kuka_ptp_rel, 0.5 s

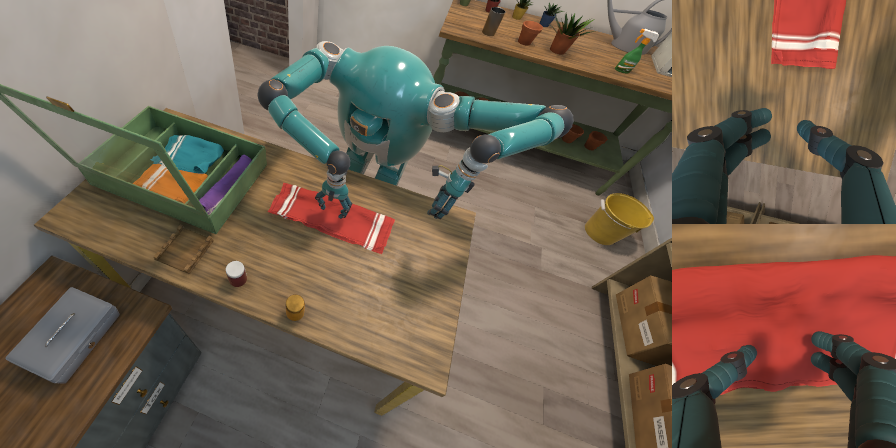R joints 116 30 -90 91 97 -74 -17, 452 51 46, -1 1 -100, -18 98 1, 54, tips 0 -36 145, 12 35 146, -12 35 147. L joints 96 118 -62 125 -65 75 -136, 392 363 223, 21 -17 -96, -96 -22 -17, 25, tips 0 22 146, 12 -20 147, -12 -21 146. Torso joints 420. Base. Camera 1137 373 1021, -53 -23 -81, -52 85 9

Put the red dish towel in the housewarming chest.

R: PTP_REL {A1 -0.91, A2 -0.59, A3 -0.68, A4 -0.44, A5 -0.90, A6 0.77, A7 -0.66}
R: GRIP(54.4)
L: PTP_REL {A1 0.00, A2 -0.04, A3 0.02, A4 0.00, A5 -0.02, A6 0.02, A7 0.05}
L: GRIP(25.7)
